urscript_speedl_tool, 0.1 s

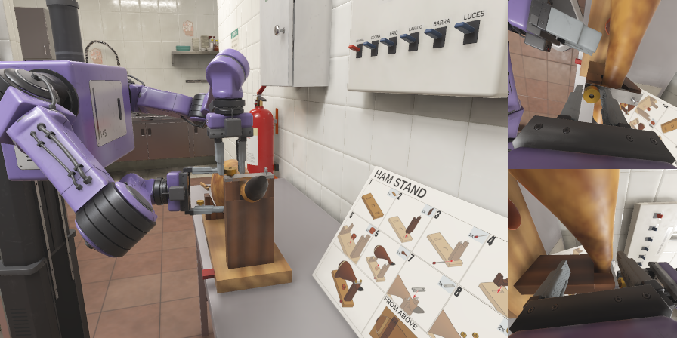R -92 262 802, 100 1 6, 0 -99 16, 87. L -54 188 733, 0 100 0, 97 0 26, 37. Base. Camera 469, 0 25 97, 100 1 0

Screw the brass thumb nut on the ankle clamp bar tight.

speedl(in_tool([0.000, 0.000, 0.000, 0.00, 0.00, 0.00]), a=5) # right
rq_move(18) # right
speedl(in_tool([0.000, 0.002, 0.006, 0.01, 0.01, 1.85]), a=5) # left
rq_move(199) # left
set_base([0.000, 0.000, 0.00])
